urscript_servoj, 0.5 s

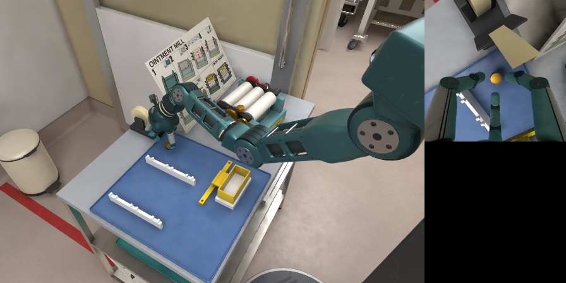R joints -24 39 65 24 -67 132, 611 265 59, 17 -1 -99, -39 -92 -6, 44, tips 0 -30 152, 26 15 152, -26 15 152. Torso joints 680. Base. Camera -151 412 825, 64 -27 -72, -39 -92 0
servoj([-0.4130, 0.6881, 1.1277, 0.4233, -1.1660, 2.2977])
rq_move(179)
set_thumb([0.000, -0.030, 0.152])
set_index([0.026, 0.015, 0.152])
set_middle([-0.026, 0.015, 0.152])
set_torso([0.680])
set_base([0.000, 0.000, 0.0000])

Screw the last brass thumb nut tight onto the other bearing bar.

servoj([-0.4100, 0.6815, 1.0215, 0.4488, -1.0632, 2.2403])
rq_move(180)
set_middle([-0.027, 0.015, 0.152])
set_base([0.000, 0.000, 0.0002])
